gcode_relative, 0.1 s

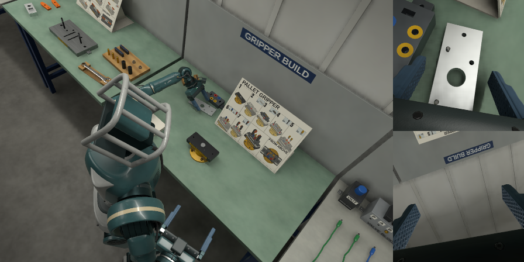R 216 -277 424, 67 74 -7, -73 67 8, 110. L 464 478 31, 47 -47 -74, -71 -70 0, 84. Base. Camera 78 -508 1253, 21 54 -82, 97 -20 11

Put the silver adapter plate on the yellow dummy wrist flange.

T2 G91 G1 X-0.3 Y0.6 Z-3.4
